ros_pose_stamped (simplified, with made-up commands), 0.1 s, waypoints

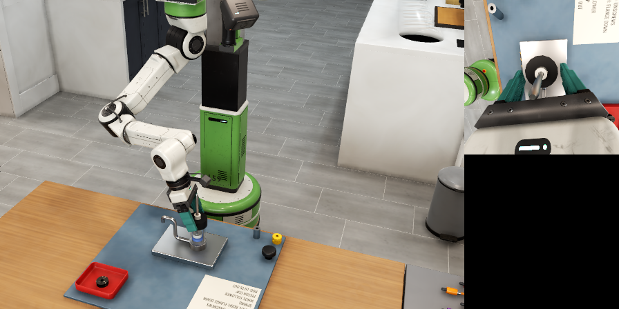R 816 227 128, -5 33 -94, 99 13 0, 72. Base. Camera 1951 704 1078, -82 -27 -51, -32 95 2
pose: {position: {x: 0.8156, y: 0.2268, z: 0.1282}, orientation: {x: -0.650, y: -0.740, z: -0.112, w: 0.130}}
gripper: {position: 0.0717}
base: {forward: 0.0000, left: 0.0000, turn_left: 0.000}

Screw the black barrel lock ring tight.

pose: {position: {x: 0.8169, y: 0.2269, z: 0.1288}, orientation: {x: -0.646, y: -0.743, z: -0.114, w: 0.132}}
base: {forward: 0.0000, left: 0.0009, turn_left: 0.000}
